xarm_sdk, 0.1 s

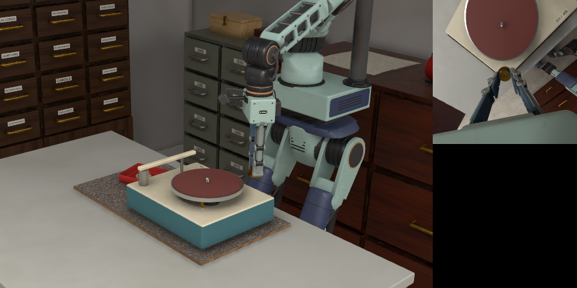R 546 305 165, -1 -1 -100, -56 -83 1, 28. Base. Camera 1704 1394 828, -64 -68 -36, -73 68 2
arm.set_servo_cartesian([546.3, 305.3, 164.5, 179.3, 0.1, -33.8])
arm.set_gripper_position(173)
base.move(0.0, 0.0, 0.0)

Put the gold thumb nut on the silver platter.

arm.set_servo_cartesian([561.1, 291.3, 179.2, 179.5, 0.2, -24.3])
arm.set_gripper_position(104)
base.move(0.0, -0.1, 0.0)
